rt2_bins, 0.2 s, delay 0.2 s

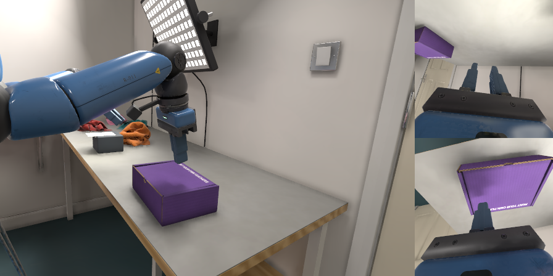R 494 -81 145, 23 10 -97, -9 99 8, 0. L 456 383 165, 63 -39 -67, 51 86 -2, 30. Base. Camera 238 -578 311, 54 82 -20, 84 -54 7

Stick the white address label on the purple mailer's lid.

0 128 128 128 128 129 128 254 109 146 122 96 128 163 174 128 128 128
